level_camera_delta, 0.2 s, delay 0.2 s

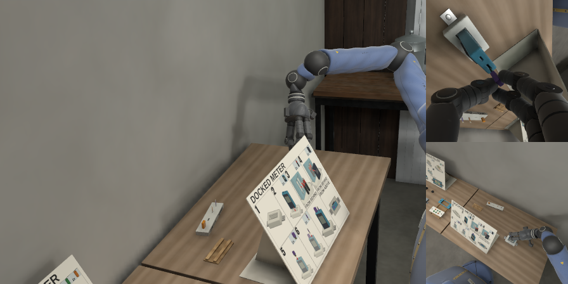R 227 738 1530, -10 80 -59, 45 -49 -74, 0, tips 0 -10 175, 15 11 177, -15 3 175. Base. Camera 894, -4 40 91, 100 10 0

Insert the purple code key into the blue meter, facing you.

R502512502501499499500t500510496i500487494m500496498 B500500500
